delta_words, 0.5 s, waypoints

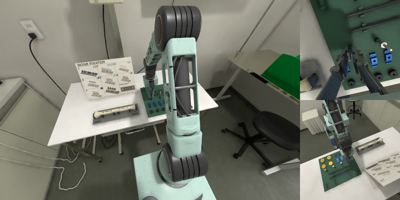R 7 592 554, 3 100 3, 97 -3 25, 12. Base. Camera 1421, 0 76 64, 100 0 0

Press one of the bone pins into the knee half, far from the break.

R left 5 up 48 near 2 close 12
